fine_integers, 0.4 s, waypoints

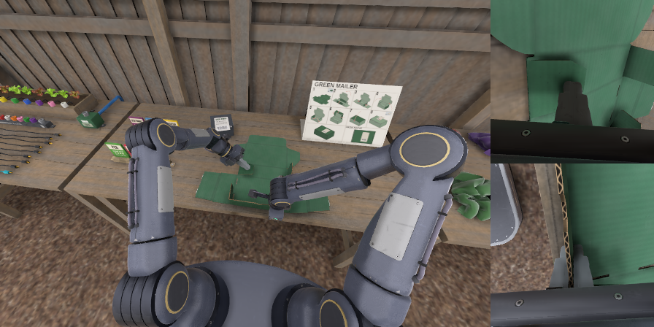R 390 -58 21, 22 -1 -98, 98 -2 22, 3. L 586 77 28, -2 -71 -71, -1 -71 71, 0. Base. Head 8 50. Camera 50 11 700, 63 9 -77, 14 -99 0
38983,-5773,2127,21210,20816,2295,251,58623,7680,2781,23556,-230,-153,0,0,0,0,1381,8729

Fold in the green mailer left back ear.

38947,-5717,2065,21263,21008,2470,0,58523,7509,2121,23547,-150,-116,50,-50,-68,0,1369,8735
